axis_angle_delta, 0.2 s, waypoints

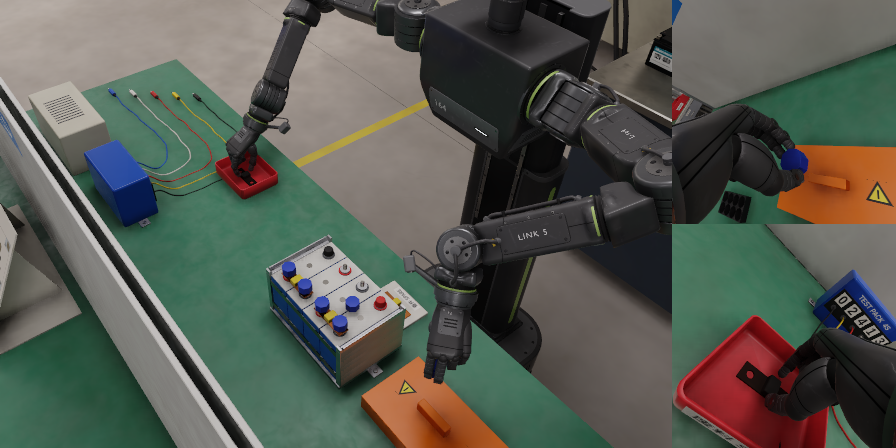R 412 -438 28, 0 0 -100, 100 2 0, 13, tips 12 22 104, 13 57 105, 5 37 53, -9 36 47, -18 35 43. L 508 344 197, 0 0 -100, -76 -65 0, 21, tips 13 -22 105, 20 -56 106, 5 -55 105, -8 -36 47, -18 -35 42. Base. Camera 959 684 1055, -42 -57 -71, -80 60 0

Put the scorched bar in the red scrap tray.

right position: 0.2 1.3 4.5; rotation: 0.81 0.33 0.49 0.1; gripper: 2.0; thumb: 0.0 -0.5 0.0; index: 0.0 0.4 0.0; middle: 0.0 -0.1 0.5; ring: 0.0 0.0 0.3; little: 0.1 -0.2 0.2
left position: 0.0 0.0 0.0; rotation: -0.98 -0.17 0.05 0.1; gripper: 0.6; thumb: 0.1 -1.1 -0.2; index: 0.0 0.6 -0.1; middle: 0.0 0.5 -0.1; ring: 0.0 0.0 0.0; little: 0.0 0.0 0.0
base: 0.0 0.0 0.0
